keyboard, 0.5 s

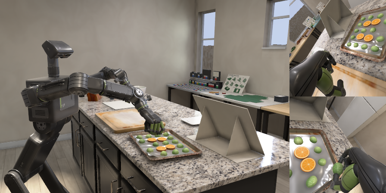R 46 423 1218, -1 100 -1, 83 0 -56, 18, tips 17 23 106, 17 69 108, 6 44 67, -10 41 59, -21 41 53. L -74 357 1653, 1 100 0, -97 1 25, 30, tips 16 -16 107, 16 -77 108, 6 -43 74, -10 -41 66, -22 -39 60. Base. Camera 534, 0 18 98, 100 0 0

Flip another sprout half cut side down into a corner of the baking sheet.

R> d3 f39 s8 e4 x4
